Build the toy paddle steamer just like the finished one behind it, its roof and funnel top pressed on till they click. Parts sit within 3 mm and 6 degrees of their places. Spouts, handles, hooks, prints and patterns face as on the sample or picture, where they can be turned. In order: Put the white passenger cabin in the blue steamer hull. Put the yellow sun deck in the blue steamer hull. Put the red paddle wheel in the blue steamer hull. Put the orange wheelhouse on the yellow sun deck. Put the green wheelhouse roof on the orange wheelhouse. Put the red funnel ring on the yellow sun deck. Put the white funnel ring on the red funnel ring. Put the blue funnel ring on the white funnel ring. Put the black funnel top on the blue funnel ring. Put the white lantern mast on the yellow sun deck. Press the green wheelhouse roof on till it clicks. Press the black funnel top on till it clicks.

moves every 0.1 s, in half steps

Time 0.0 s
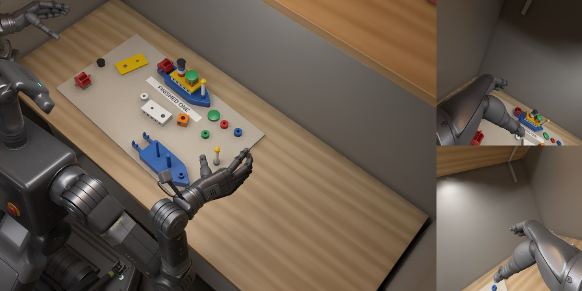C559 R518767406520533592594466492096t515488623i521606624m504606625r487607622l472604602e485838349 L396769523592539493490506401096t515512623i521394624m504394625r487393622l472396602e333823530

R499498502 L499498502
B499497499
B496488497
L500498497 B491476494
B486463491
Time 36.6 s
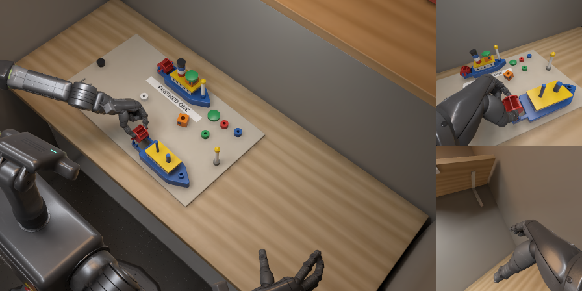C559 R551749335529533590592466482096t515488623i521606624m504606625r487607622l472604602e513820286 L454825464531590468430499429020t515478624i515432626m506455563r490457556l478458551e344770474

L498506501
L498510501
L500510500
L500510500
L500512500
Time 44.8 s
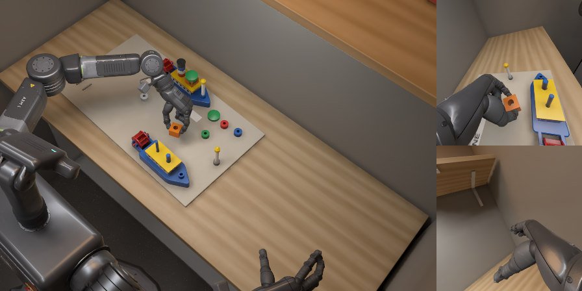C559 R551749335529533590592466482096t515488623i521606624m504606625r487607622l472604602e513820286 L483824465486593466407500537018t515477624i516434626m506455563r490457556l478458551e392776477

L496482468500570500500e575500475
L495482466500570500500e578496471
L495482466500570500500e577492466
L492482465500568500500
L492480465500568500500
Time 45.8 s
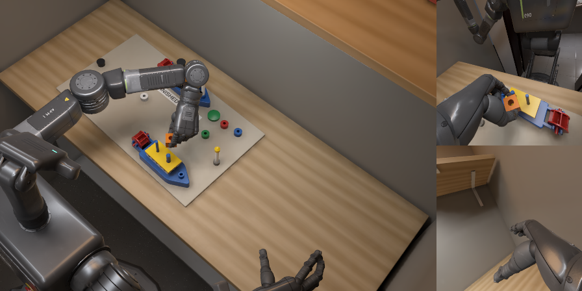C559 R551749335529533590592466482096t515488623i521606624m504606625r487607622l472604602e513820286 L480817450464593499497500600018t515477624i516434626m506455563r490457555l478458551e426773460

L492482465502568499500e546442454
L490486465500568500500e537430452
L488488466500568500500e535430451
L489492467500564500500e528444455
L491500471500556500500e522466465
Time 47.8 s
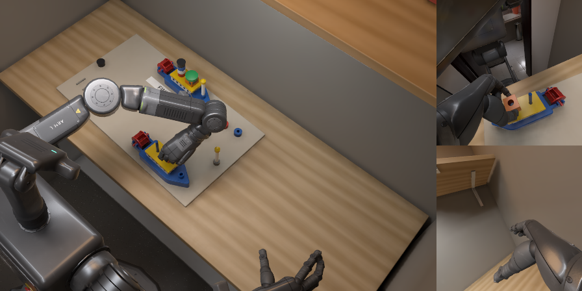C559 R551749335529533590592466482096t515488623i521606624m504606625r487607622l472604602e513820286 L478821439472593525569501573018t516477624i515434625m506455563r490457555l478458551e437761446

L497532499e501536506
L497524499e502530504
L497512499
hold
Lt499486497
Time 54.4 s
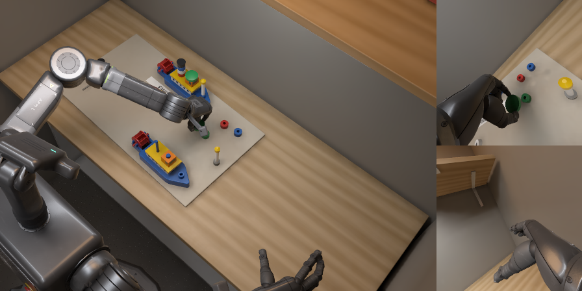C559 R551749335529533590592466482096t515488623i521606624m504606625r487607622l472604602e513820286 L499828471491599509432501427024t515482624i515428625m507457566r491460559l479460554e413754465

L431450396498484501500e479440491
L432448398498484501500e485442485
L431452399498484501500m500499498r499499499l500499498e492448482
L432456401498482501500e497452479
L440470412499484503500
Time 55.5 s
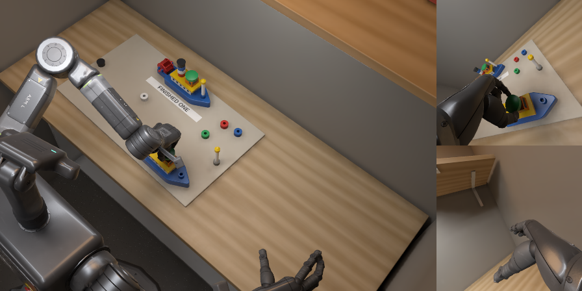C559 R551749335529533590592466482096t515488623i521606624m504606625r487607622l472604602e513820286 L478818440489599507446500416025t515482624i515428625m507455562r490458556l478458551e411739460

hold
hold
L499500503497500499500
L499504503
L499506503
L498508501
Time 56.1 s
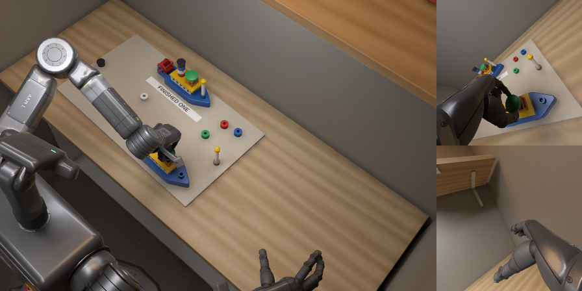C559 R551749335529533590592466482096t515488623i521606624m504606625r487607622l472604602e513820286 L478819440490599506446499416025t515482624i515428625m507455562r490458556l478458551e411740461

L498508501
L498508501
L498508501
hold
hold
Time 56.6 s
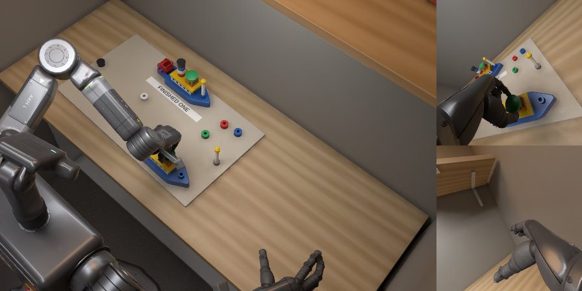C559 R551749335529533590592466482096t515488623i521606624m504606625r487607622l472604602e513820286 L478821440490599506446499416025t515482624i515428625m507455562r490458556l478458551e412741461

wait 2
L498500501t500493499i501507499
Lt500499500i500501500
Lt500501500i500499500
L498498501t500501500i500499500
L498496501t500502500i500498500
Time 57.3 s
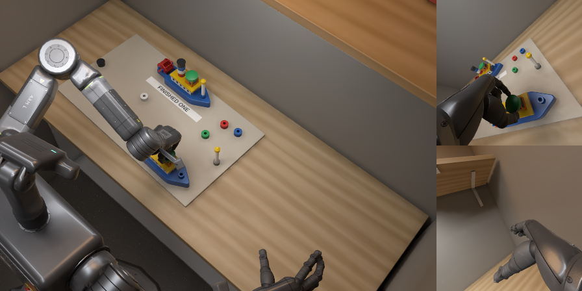C559 R551749335529533590592466482096t515488623i521606624m504606625r487607622l472604602e513820286 L478821440490599506446499416028t515483624i514426625m507455562r490458556l478458551e412741461

L498490501t500503500i500498500
L504472507499500498500t500507500i500492500m500501503r500501502l500501502
L512460518497498495500t500508500i500490500m500502507r500501504l500501503
L536468544491496484500t500505500m500501508l500500505e477500513
L559488570486494474500m500501507r500501506l500500504e475524525
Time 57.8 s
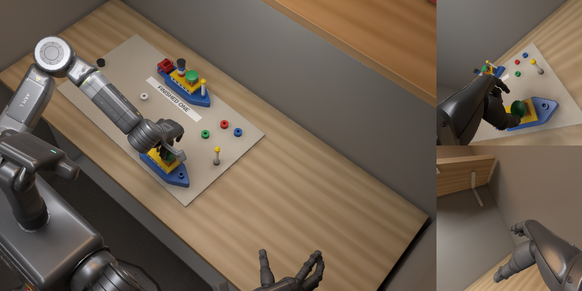C559 R551749335529533590592466482096t515488623i521606624m504606625r487607622l472604602e513820286 L482815443494600503447500415040t515491624i514416626m507457569r490459560l478459554e409740462

L574512589482492467500m500500505l500501502e481546531
L579530593483492466500r500501505l500500502e488560532
L579540593483492466500r500500502e495566528
L580542591482492464500m500500501r500500502l500500502e503570521
L578544592482492464500l501502502
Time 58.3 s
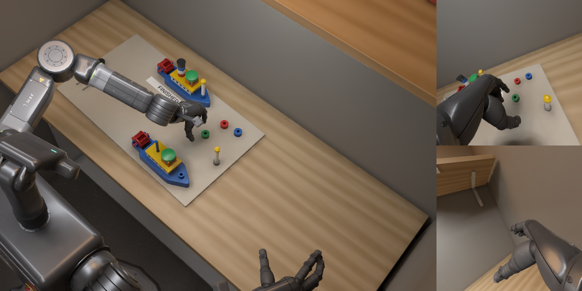C559 R551749335529533590592466482096t515488623i521606624m504606625r487607622l472604602e513820286 L500821462518598490452500412041t515492624i514415625m507457574r490460565l478459557e406753469

L577544590482492464500
L573550587483494466500l501500501
L568552577485494469500l500500501e527574494
L546550555490494478500
L527540528494496485500
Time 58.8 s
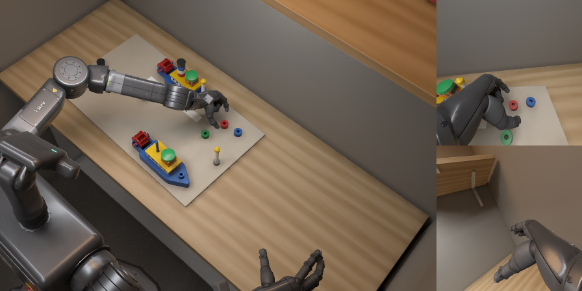C559 R551749335529533590592466482096t515488623i521606624m504606625r487607622l472604602e513820286 L520833484545587479457500410041t515492624i514415625m506457574r490460566l478461560e411771469

L510524510
hold
hold
hold
hold
hold
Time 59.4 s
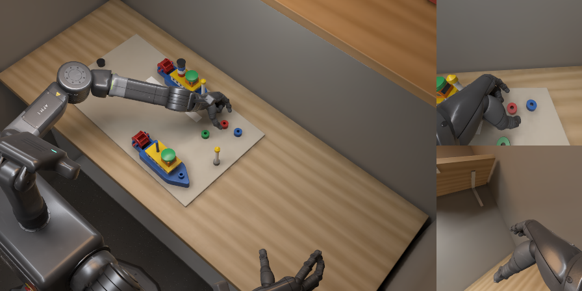C559 R551749335529533590592466482096t515488623i521606624m504606625r487607622l472604602e513820286 L522837485548585478458500409041t515492624i514415625m506457574r490460566l478461560e412774469

L496514497t500494500i501505500
L496530497t500489500i501511500
L497538499t500488500i500512500
L498532501t500490500i500512500
L497518499t500491500i500512500
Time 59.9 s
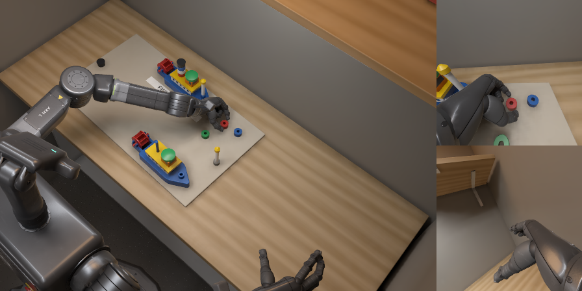C559 R551749335529533590592466482096t515488623i521606624m504606625r487607622l472604602e513820286 L522843485548585478458500409022t515479624i515428626m507457574r490460566l478461560e413779468

Lt500491500i500506500
L497498499t500492500i500506500
Lt500498499i500505498r500500499l501500499
Lt501495498i502512497m500500497r500500497l501500498
L492488498t501489496i502516495l501500497
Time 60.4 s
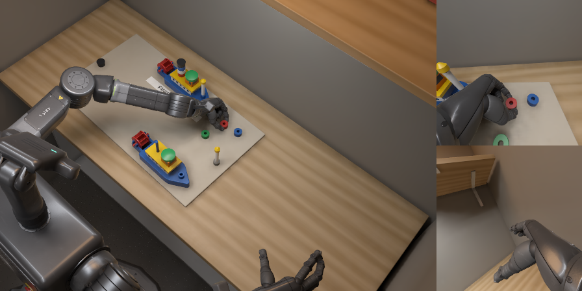C559 R551749335529533590592466482096t515488623i521606624m504606625r487607622l472604602e513820286 L521844485548585478458500409013t515475624i516437625m507457572r490460565l479461558e413779468

L483468489i502513496m500500497r500500497e482474510
L461446476t501485496i502513496m500500497r500500497l501500497e461458521
L434436459m500500497r500500497e437452530
L412436444500502500500m500500497r500500497l500500498e420452533
L401434436m500500497r500500497l500500498e411450529
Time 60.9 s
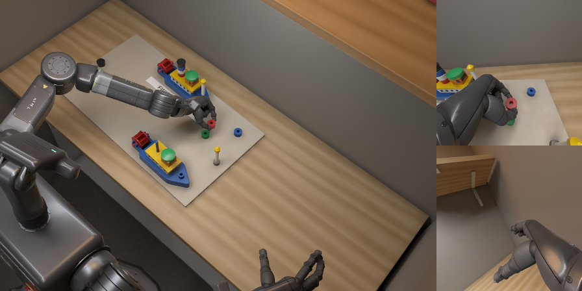C559 R551749335529533590592466482096t515488623i521606624m504606625r487607622l472604602e513820286 L508831476548585478458501409012t515474624i515437625m507457568r491460560l479461555e401770474

L397438433498504501500e408456523
L399440433m500500497r500499498l500499498e411460517
L398440431498504501500e413462512
L398440431e421466505
L399444433t502486497m500499498r499499498l500499499e421470502
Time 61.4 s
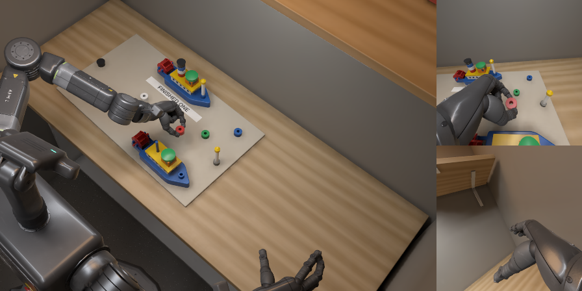C559 R551749335529533590592466482096t515488623i521606624m504606625r487607622l472604602e513820286 L484817459548585477456500410012t515474624i515437625m507456564r491459558l479460552e380761478

L401450436498502501500e427474499
L415468446e437486498
L439492460m500499499r500498499l500499499e458498498
L465508478500502500500e479504500
hold
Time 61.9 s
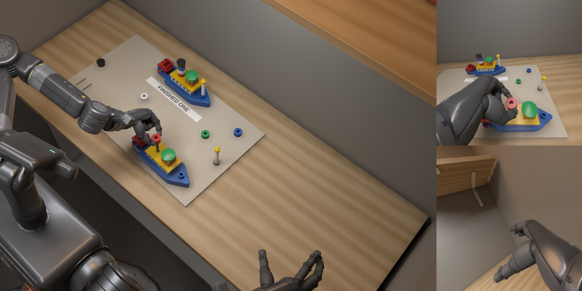C559 R551749335529533590592466482096t515488623i521606624m504606625r487607622l472604602e513820286 L469812449548585477455500410013t515474624i515437625m507455562r490457556l478458551e367758477

hold
L498500501498502501500
L498500501
hold
hold
L501500502503500501500
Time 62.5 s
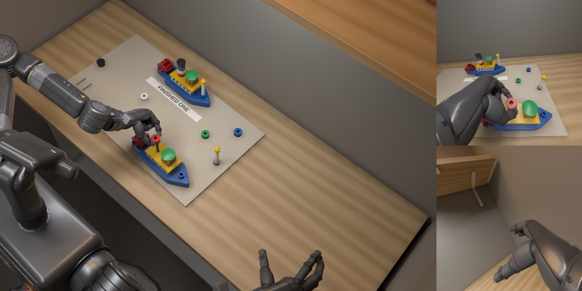C559 R551749335529533590592466482096t515488623i521606624m504606625r487607622l472604602e513820286 L468813449547585476455500411013t515474624i515437625m507455562r490457556l478458551e367758477

L502502504
L499508503
L499516503
L498528501
L498540501
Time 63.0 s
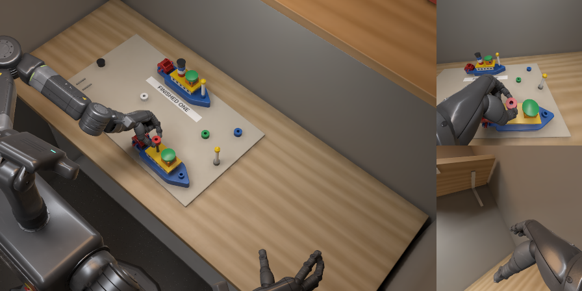C559 R551749335529533590592466482096t515488623i521606624m504606625r487607622l472604602e513820286 L469816449547585477455501411013t515474624i515437625m507455562r490457556l478458551e368760478

L498550501
L498554501e509532504
L498546501e508526502
L498534501e510516501
L498518501e507508501
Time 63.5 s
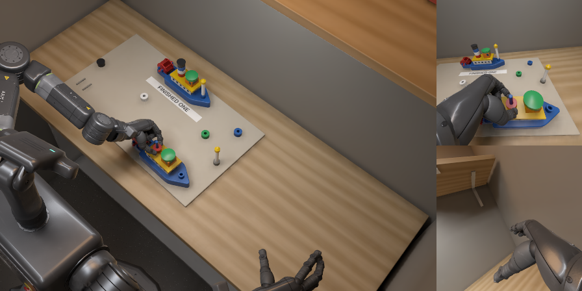C559 R551749335529533590592466482096t515488623i521606624m504606625r487607622l472604602e513820286 L468827449547585477455501411013t515474624i515437625m507455562r490457556l478458551e370767479

Le504504500
hold
hold
L498500501t500490497i501510497
Lt500496499i500503499
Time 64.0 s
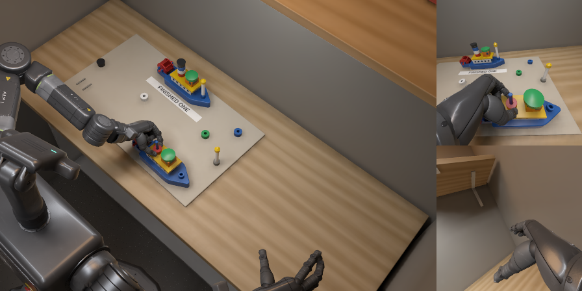C559 R551749335529533590592466482096t515488623i521606624m504606625r487607622l472604602e513820286 L468828449547585477455501411013t515474624i515437625m507455562r490457556l478458551e370767479

Lt500501500i500499500
Lt500501500i500499500
L498496501t500502500i500499500
L498490501t500502500i500498500
L499468503t500505500i500493500m500501502r500501501l500501501
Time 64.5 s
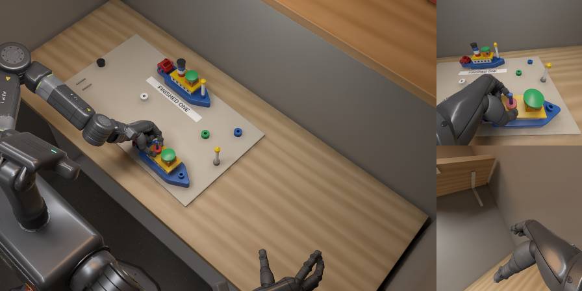C559 R551749335529533590592466482096t515488623i521606624m504606625r487607622l472604602e513820286 L468828449547585477455501411017t515476624i515434625m507455562r490457556l478458551e370767479

L498450508500498500500t500510500i500488500m500501505r500501502
L488454541500490500500t500515500i500484500m500501506r500502506l501502505
L477476579501482502500t500510500i500488500m499500506r500501504l501501504e451488495
L468500611499476503500m499500506e442500493
L464516625499474503500m500500505r500502503l500501504e442508493
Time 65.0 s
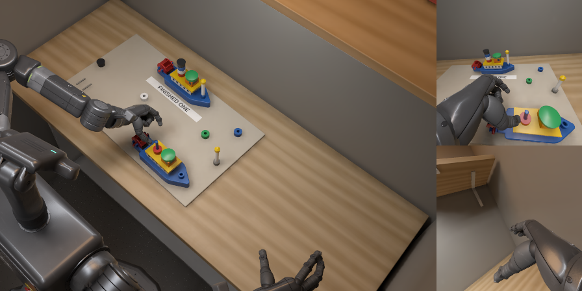C559 R551749335529533590592466482096t515488623i521606624m504606625r487607622l472604602e513820286 L465821462548586482464501407039t515490624i515416625m506456571r490459561l479460555e362763478

L461528629499472503500r500502503l500501504e449516494
L463528628501472502500r500501503e460514494
L464526629501472502500e472510495
L464526629501472502500r500499501e482510496
L466532624501472502500r500499501e493514499
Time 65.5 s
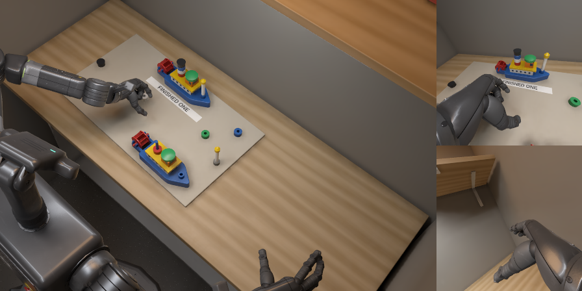C559 R551749335529533590592466482096t515488623i521606624m504606625r487607622l472604602e513820286 L457827494550586493486500401040t515491624i515416625m507456574r490461565l478461559e353766476

L467540614502474504500r500499501e501514502
L476540582501482502500
L486534549501490502500r500500501
L493524520
L498508505500498500500
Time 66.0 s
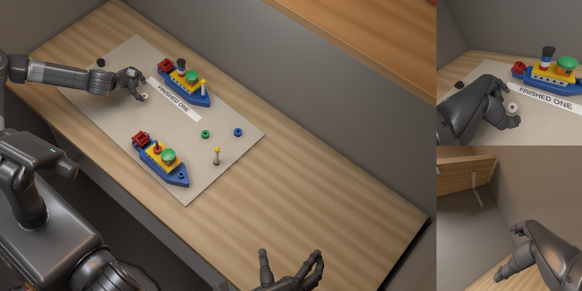C559 R551749335529533590592466482096t515488623i521606624m504606625r487607622l472604602e513820286 L451836512548587500500500400040t515491624i515416625m507456574r490460566l478461559e354770477

hold
L499498498
hold
L500508500t500494500i500506500
L500524500500498500500t500489500i500511500
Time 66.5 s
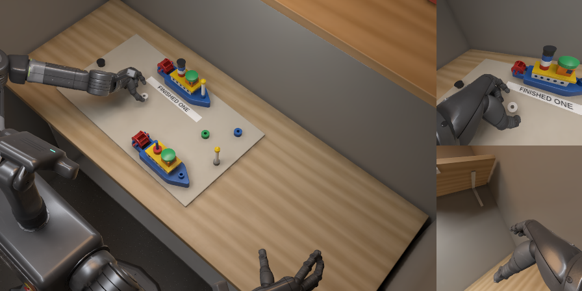C559 R551749335529533590592466482096t515488623i521606624m504606625r487607622l472604602e513820286 L451836512549587500500500400040t515491624i515416625m507456574r490460566l478461559e354770477

L500534500t500488500i500512500
L499538498t500490500i500512500
L500526500t500491500i500512500m500500501
L499514498t500491500i500505500
Lt500495500i500503500
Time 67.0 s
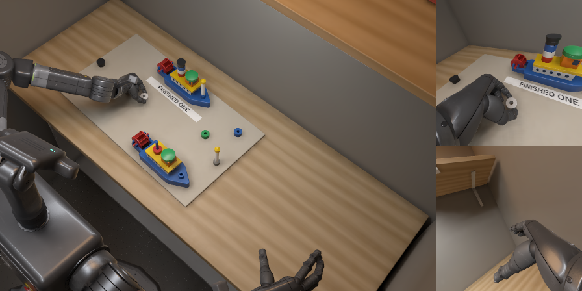C559 R551749335529533590592466482096t515488623i521606624m504606625r487607622l472604602e513820286 L451844512549587500501500400015t515475624i515434626m507456574r490460566l478461559e355774477

Lt500498499i501506498m500500499r500500499
L498500501t500494498i502513496m500500497r500500497l501499498
Lt501490497i503515495
Lt501488497i502512497m500500497r500500497l501499497
Lt501486497i501512497m500500497r500500497
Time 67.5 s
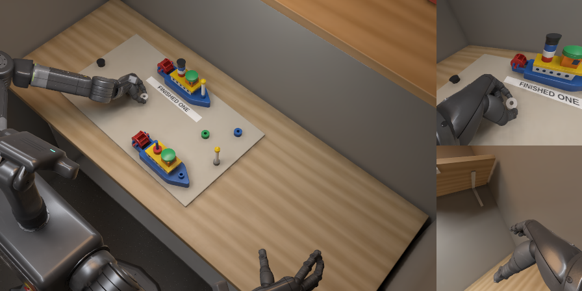C559 R551749335529533590592466482096t515488623i521606624m504606625r487607622l472604602e513820286 L451844512549587500501500400013t515474624i516437625m507456572r490460563l479460557e355774477

L501500502m500500497r500500497l500500498
Lm500500497r500500497l500500498
L500500500i502513496m500500497r500500497l500500498
hold
Lm500500497r500499498l500499498
L499496498
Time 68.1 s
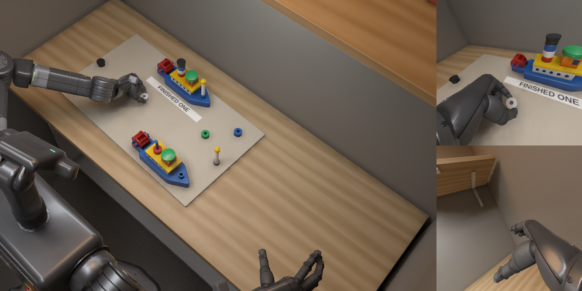C559 R551749335529533590592466482096t515488623i521606624m504606625r487607622l472604602e513820286 L452844512549587500501500400013t515474624i515437625m507456566r491460558l479460553e355774477

L502480487500502500500m500500497r499499498l500499498e497486499
L508460473502506499500e495478498
L516442443502514499500
L523434414500520500500m500499499r500498499
L528434393500524500500
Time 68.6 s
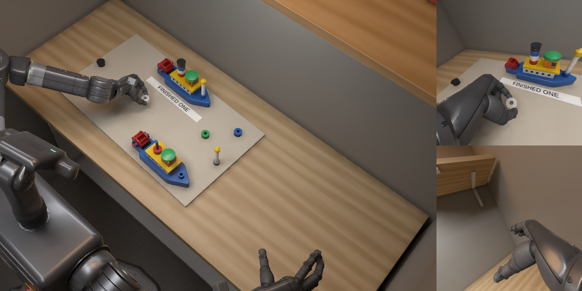C559 R551749335529533590592466482096t515488623i521606624m504606625r487607622l472604602e513820286 L454836504549587498495500400013t515474624i515437625m507456563r490459556l478459551e354769477

L531438387500526500500e511470499
L532440384500526500500
L533440386498526501500
L532442384498526501500
L533442386500526500500e540464503
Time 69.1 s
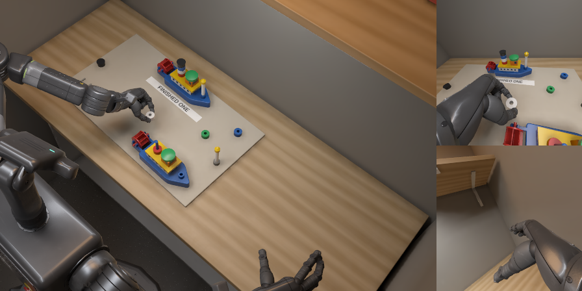C559 R551749335529533590592466482096t515488623i521606624m504606625r487607622l472604602e513820286 L462820473547587487472500404013t515474624i515437625m507455562r490457556l478459551e358763477

L531448387500526500500e547460499
L530456392500524500500e550462500
L521480418498520501500
L513502449498514501500
L506510478
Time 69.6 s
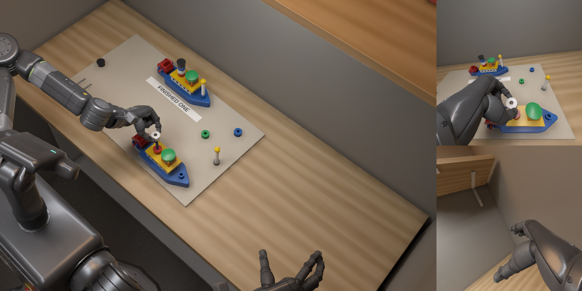C559 R551749335529533590592466482096t515488623i521606624m504606625r487607622l472604602e513820286 L468812450543588479455500411013t515474624i515437625m507455562r490457556l478459551e368756477

hold
hold
hold
L498500501499500498500
L496502502
L496506502
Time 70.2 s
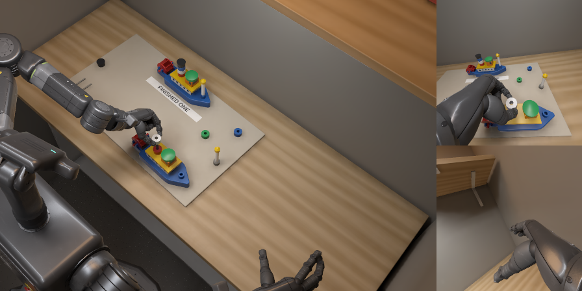C559 R551749335529533590592466482096t515488623i521606624m504606625r487607622l472604602e513820286 L469813449543587478455500411013t515474624i515437625m507455562r490457556l478459551e369757477

L496512502
L498520501
L498526501
L498536501
L498542501
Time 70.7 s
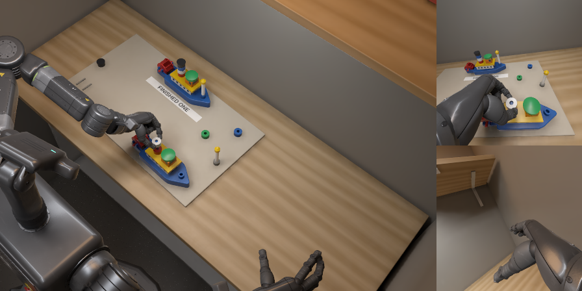C559 R551749335529533590592466482096t515488623i521606624m504606625r487607622l472604602e513820286 L468819449544587478454500411013t515474624i515437625m507455562r490457556l478459551e370760478

L498538501e506518503
L499524503
L498510501
L498506501
hold
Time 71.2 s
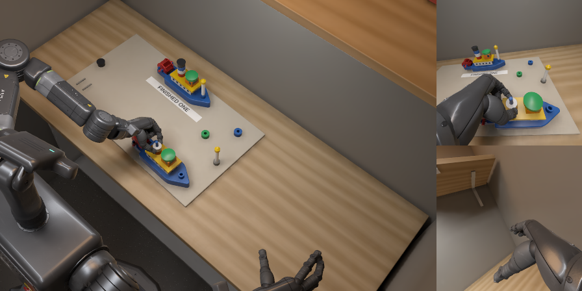C559 R551749335529533590592466482096t515488623i521606624m504606625r487607622l472604602e512820287 L468824449544587478454500411013t515474624i515437625m507455562r490457556l478459551e371763478

hold
L498500501t501493498i501507498
Lt499500500i500501500
Lt500501500i500499500
Lt500501500i500498500
L498498501t500502500i500498500
L499492503t500503500i500497500
L501472502t500508500i500491500m500501504r500500503l500501501
L507450505t500512500i500486500m500502507r500501504l500502505
